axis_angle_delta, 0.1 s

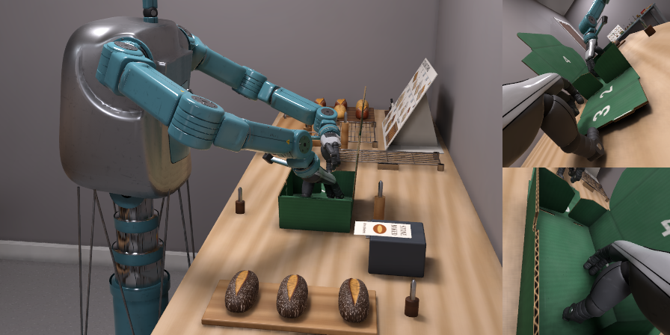R 516 -145 16, 1 0 -100, 67 74 1, 73, tips 15 0 124, 21 89 125, 4 86 125. L 534 161 25, 13 -50 -86, -19 84 -51, 31, tips 15 -14 108, 16 -78 108, 6 -44 74. Base. Camera 588 -1724 593, -15 95 -28, 99 15 0

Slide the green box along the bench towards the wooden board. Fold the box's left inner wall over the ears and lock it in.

right position: -0.3 -0.2 -1.7; rotation: 0.06 0.94 0.34 0.6; gripper: 5.8; thumb: 0.1 1.5 0.0; index: 0.0 -0.8 0.0; middle: 0.0 0.0 0.0
left position: 0.0 -1.0 1.0; rotation: -0.99 -0.12 -0.02 2.9; gripper: 2.9; thumb: 0.3 -0.3 -0.1; index: 0.0 0.0 0.0; middle: 0.0 0.0 -0.1
base: 0.0 0.0 0.0
